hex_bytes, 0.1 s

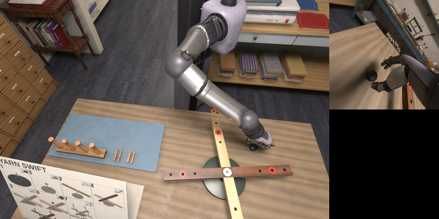R 351 699 295, 0 100 0, 97 0 -22, 50, tips 13 8 104, 20 71 106, 5 71 105, -8 34 55. Base. Camera 756, -4 83 56, 100 5 0

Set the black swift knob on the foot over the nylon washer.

80B7FD8818028018165FE800800800800800800800800800800800800800800800
